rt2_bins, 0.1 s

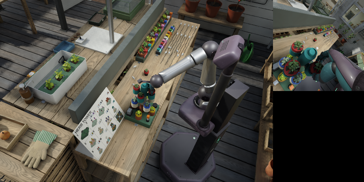R 329 257 315, -1 1 -100, 71 -71 -1, 40, tips 15 18 124, 24 73 126, 6 73 125, -10 42 56, -22 42 51. Base. Camera -344 1018 1461, 48 -44 -75, -65 -76 3

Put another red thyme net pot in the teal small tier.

0 128 128 126 128 128 128 189 128 128 128 128 128 128 128 128 128 128 128 128 128 128 128 128 128 128
